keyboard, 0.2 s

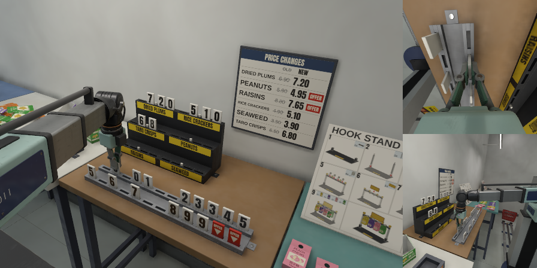R -269 557 812, 0 100 0, 50 0 87, 5. Base. Camera 612, 2 46 89, 100 -5 0

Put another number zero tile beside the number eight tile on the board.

> r9 x5
